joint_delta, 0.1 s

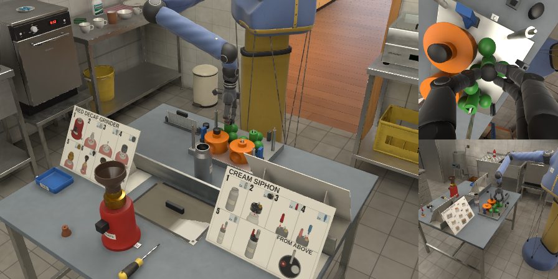R joints 70 64 -94 113 -73 -17 -17, 595 -422 149, 1 -1 -100, -90 44 -1, 25, tips 0 -25 176, 15 22 177, -15 21 177. Torso joints 931. Base. Camera 2363 -852 1192, -83 15 -54, 19 98 -1

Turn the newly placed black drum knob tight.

R485500520501489497740485t500520492i500486495m500487495 B500500500
